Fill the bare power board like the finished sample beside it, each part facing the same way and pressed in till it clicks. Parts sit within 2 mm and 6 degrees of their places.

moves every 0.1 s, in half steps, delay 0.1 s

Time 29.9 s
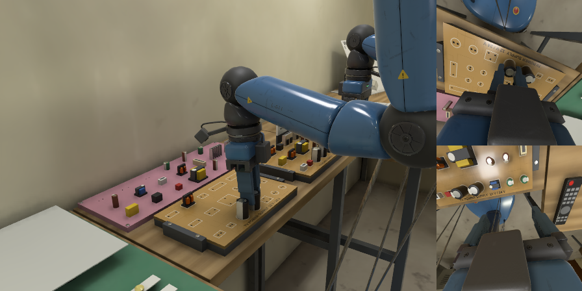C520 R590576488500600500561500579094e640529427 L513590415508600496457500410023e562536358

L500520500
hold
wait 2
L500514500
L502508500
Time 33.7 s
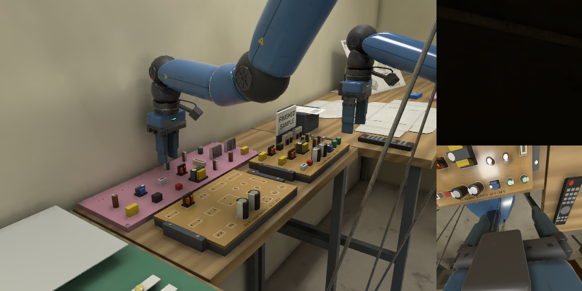C520 R590576488500600500561500579094e640529427 L462589473493600505561500579027e518525409

L500512500
L500524500
L500526500
L500522500
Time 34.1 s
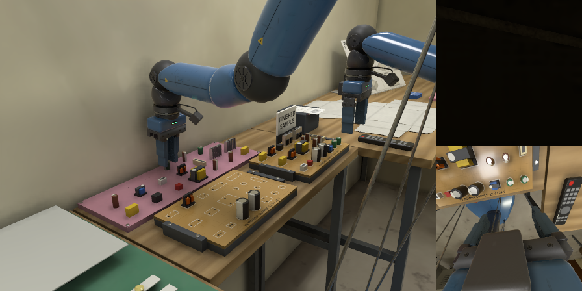C520 R590576488500600500561500579094e640529427 L462593473493600505561500579027e518525410

L502514500
L500508500
L500504500
hold
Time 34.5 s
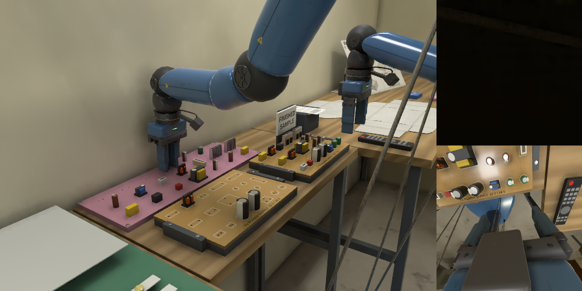C520 R590576488500600500561500579094e640529427 L462595473493600505561500579027e517525410

hold
L500498500500500500485
hold
hold
hold
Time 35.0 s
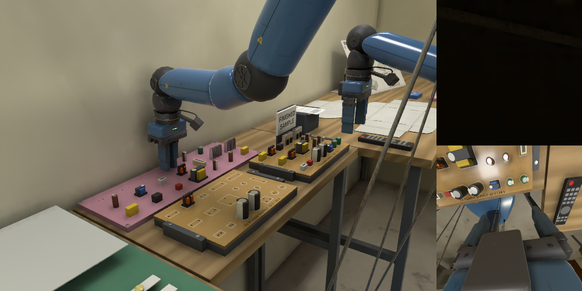C520 R590576488500600500561500579094e640529427 L462595473493600505561500579015e517525410

L500500500500500500496
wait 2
L502484498500502500500
L507468497502512500490
L522450488500542500500
